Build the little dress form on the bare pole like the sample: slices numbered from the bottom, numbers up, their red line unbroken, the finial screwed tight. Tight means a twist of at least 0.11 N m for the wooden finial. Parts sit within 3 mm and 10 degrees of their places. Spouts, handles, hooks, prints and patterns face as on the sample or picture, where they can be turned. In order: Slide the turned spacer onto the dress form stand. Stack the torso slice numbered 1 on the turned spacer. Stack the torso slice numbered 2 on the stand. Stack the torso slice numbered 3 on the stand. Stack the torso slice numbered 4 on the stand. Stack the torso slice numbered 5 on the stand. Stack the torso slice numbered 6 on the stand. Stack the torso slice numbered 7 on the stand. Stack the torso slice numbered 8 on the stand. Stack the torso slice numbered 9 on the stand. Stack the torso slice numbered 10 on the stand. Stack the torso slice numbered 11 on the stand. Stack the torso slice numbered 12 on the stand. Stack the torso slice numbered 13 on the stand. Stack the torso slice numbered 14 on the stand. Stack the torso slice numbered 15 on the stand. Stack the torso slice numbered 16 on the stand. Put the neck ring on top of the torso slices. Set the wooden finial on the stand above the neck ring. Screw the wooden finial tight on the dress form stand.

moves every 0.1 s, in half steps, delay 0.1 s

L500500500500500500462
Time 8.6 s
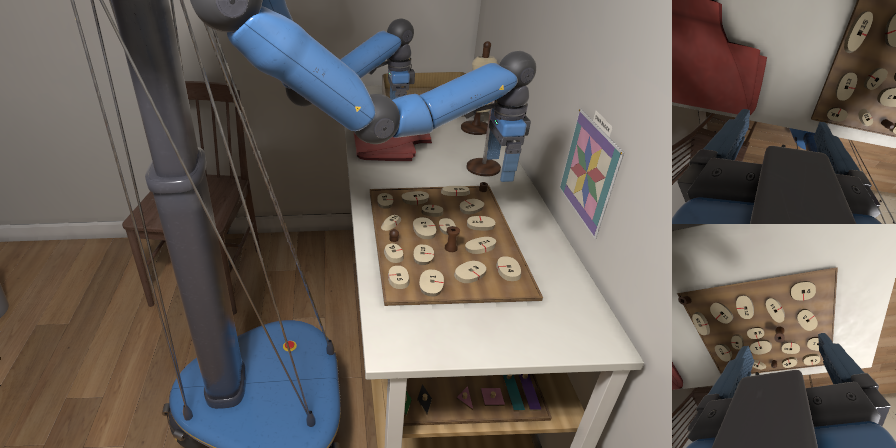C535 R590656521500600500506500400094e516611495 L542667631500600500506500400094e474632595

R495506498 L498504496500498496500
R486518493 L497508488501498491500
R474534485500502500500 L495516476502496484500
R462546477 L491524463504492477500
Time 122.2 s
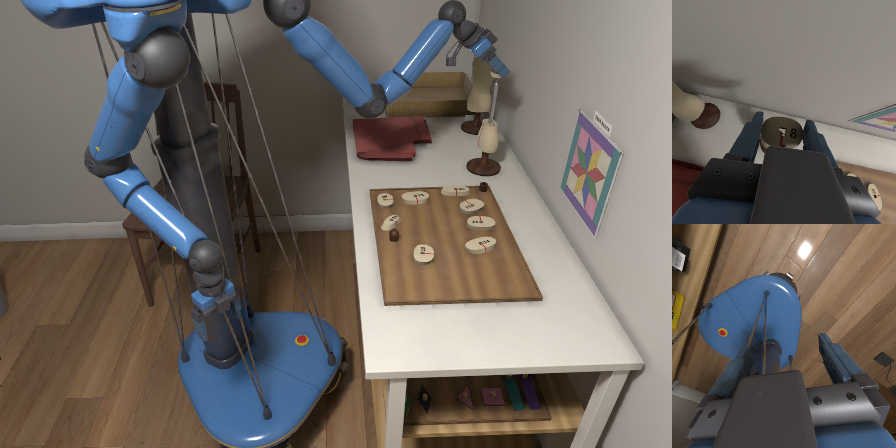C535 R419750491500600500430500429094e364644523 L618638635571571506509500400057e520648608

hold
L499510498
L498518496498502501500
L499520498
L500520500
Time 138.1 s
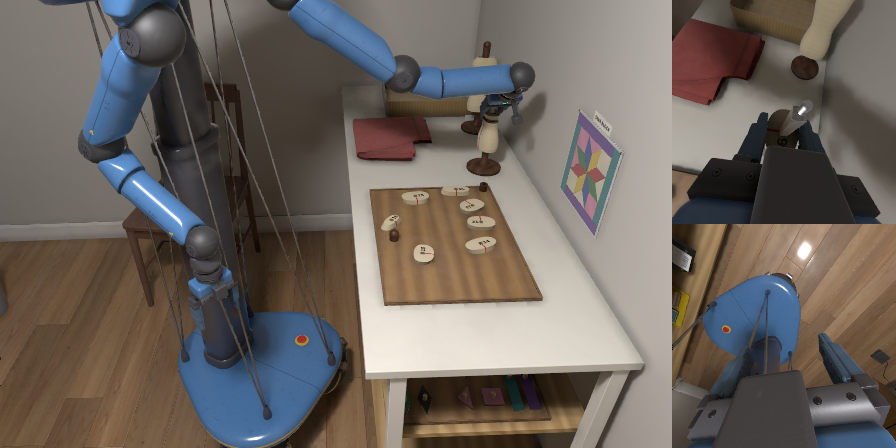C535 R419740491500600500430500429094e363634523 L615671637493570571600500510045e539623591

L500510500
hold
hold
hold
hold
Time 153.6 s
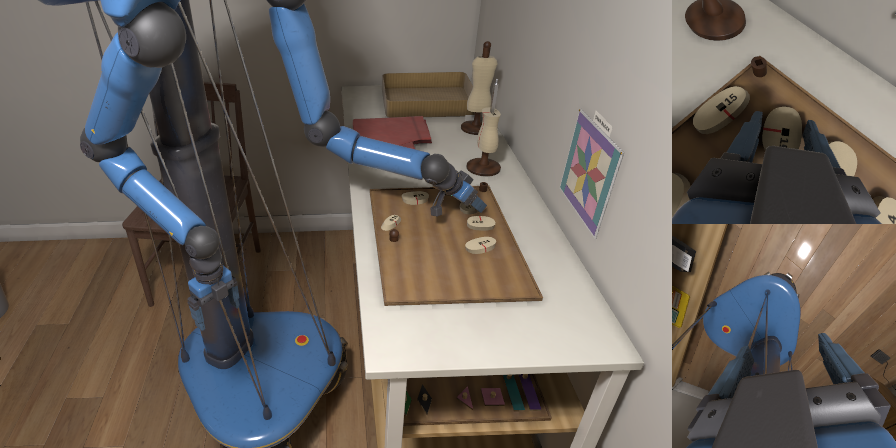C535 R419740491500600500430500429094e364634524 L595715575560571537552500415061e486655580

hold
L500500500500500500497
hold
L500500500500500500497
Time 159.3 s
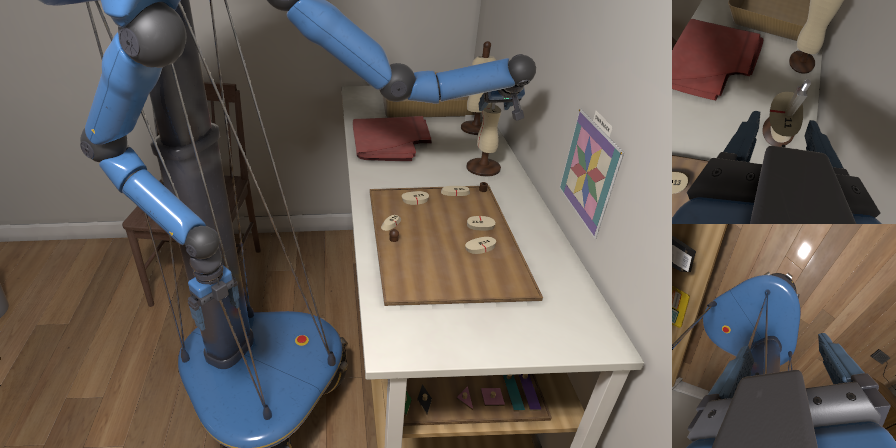C535 R419740491500600500430500429094e364634524 L613663627498573569600500503066e534628587

L446510490483548505500
L444516495481552506500
L446522494483554507500
L449528493488556507500
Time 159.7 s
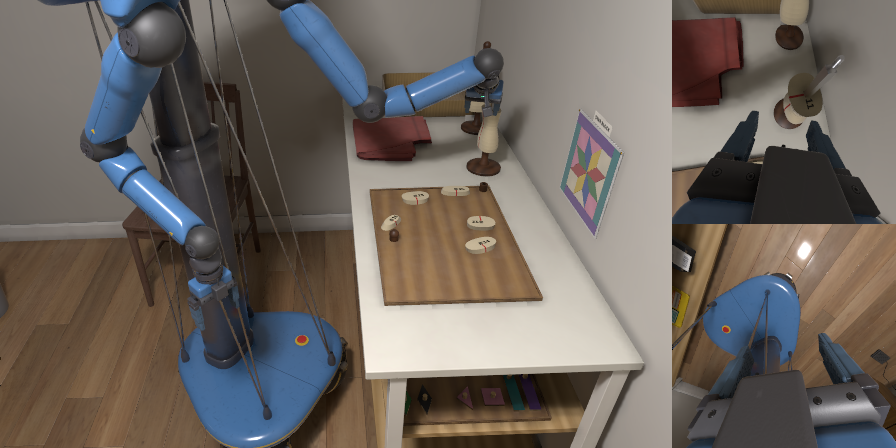C535 R419740491500600500430500429094e364634524 L602665623518581555595501468070e516643588

L453536491492556507500
L454542488495556504500
L459550489500556500500
L461556490503556497500
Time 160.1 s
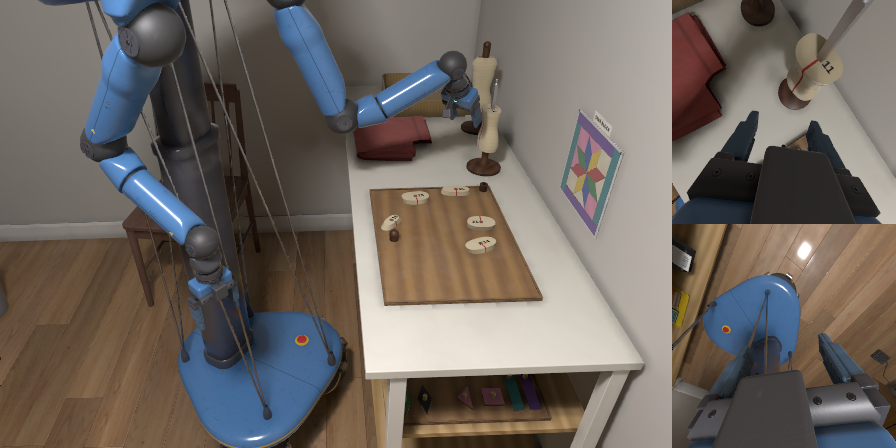C535 R419740491500600500430500429094e364634524 L591672621535586538572501431070e497652590

L465562488505556491500
L467566488506556489500
L471570488505554485500
L476570488503552481500
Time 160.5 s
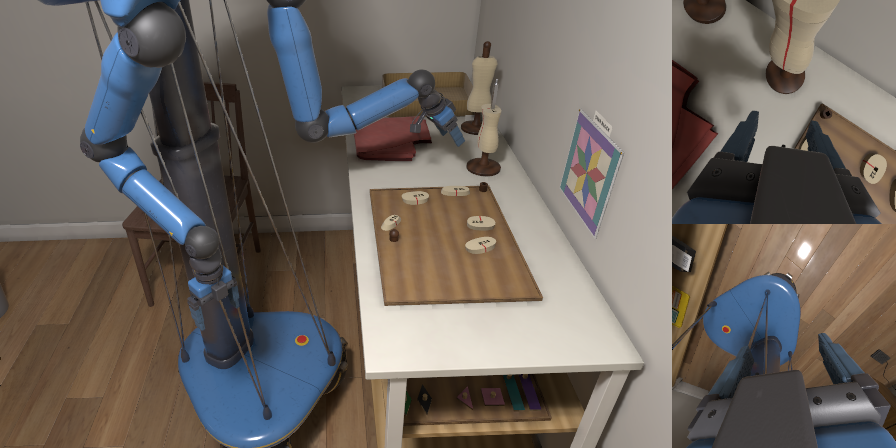C535 R419740491500600500430500429094e364634524 L583686619552583521536501407070e477657589

L480562489503544481500
L484554492501536482500
L490540496501526487500
L495526498501518491500
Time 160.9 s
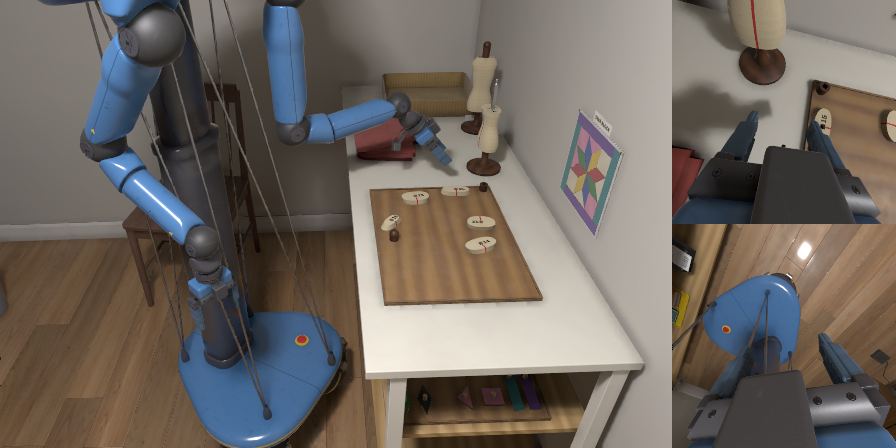C535 R419740491500600500430500429094e364634524 L579700616567574502503500400070e465657585

L497514499
L497506499499502498500
hold
hold
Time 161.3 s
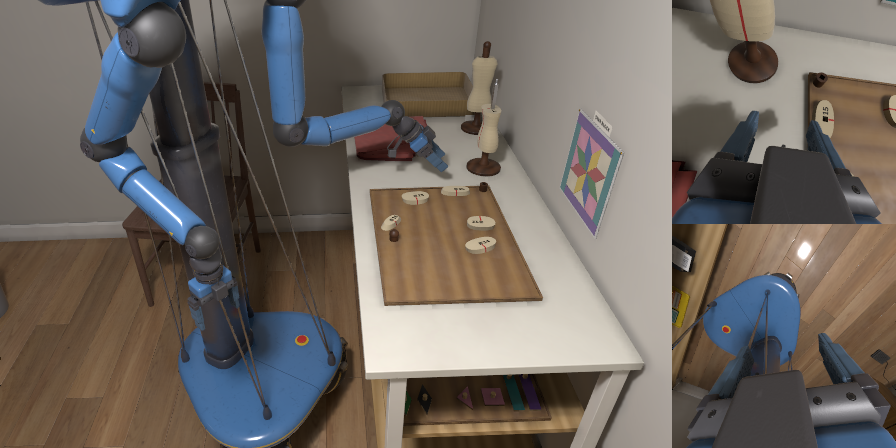C535 R419740491500600500430500429094e364634524 L578704616571571496495500400070e464657585

L500498500
B503496500
B510488499
B519478499
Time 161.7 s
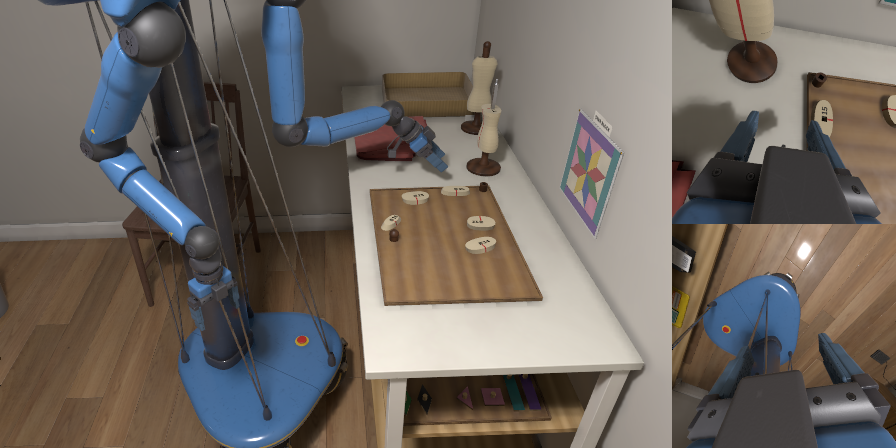C535 R419740490500600500430500429094e364634524 L578704615571571496495500400070e464657584

B526469499
B532462498
B537456497
B539453498
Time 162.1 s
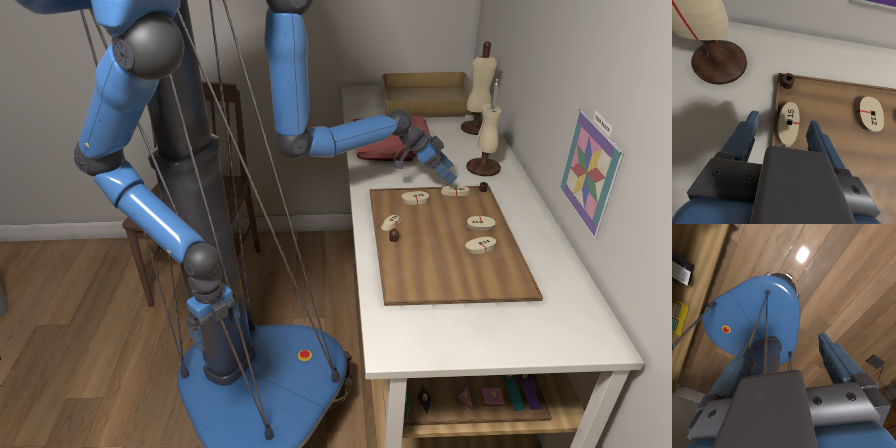C535 R422740471500600500430500429094e367633508 L582704595571571496494500400070e467657568

B539453498
B538455498
B535459498
B530464498
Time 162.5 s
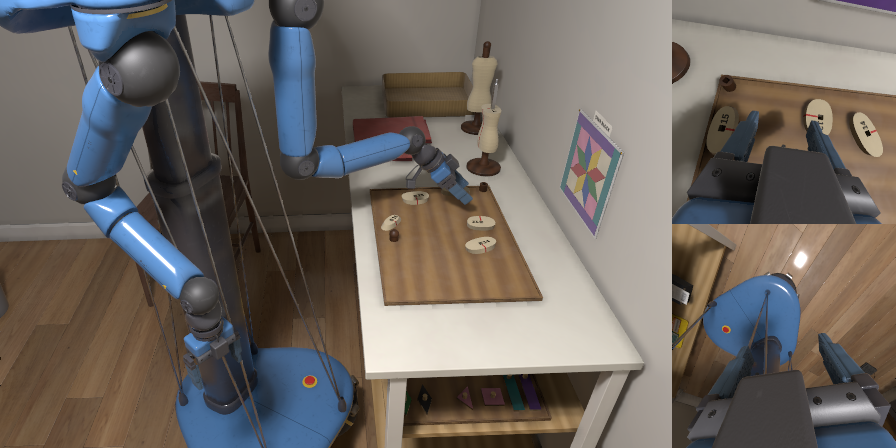C535 R427740444500600500429500429094e372634481 L588704567571571496494500400070e473657540

B524471498
B517480499
B509490500
hold
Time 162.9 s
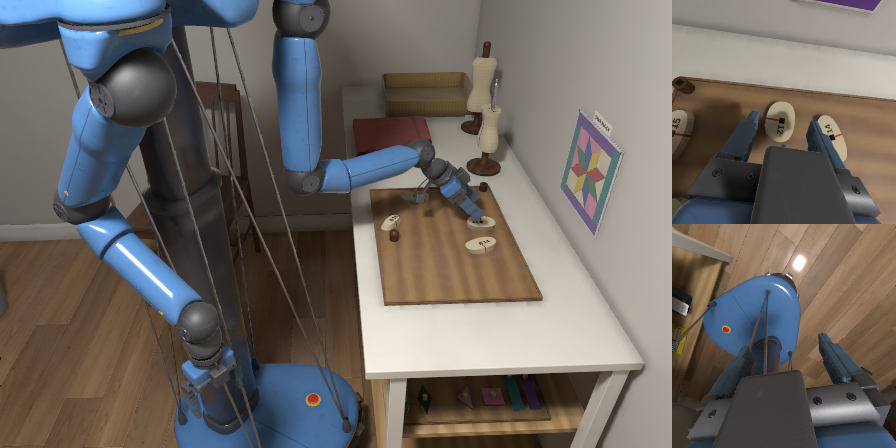C535 R429740428500600501429500430094e375634464 L591704551570571496493501400070e476657523

hold
hold
hold
hold
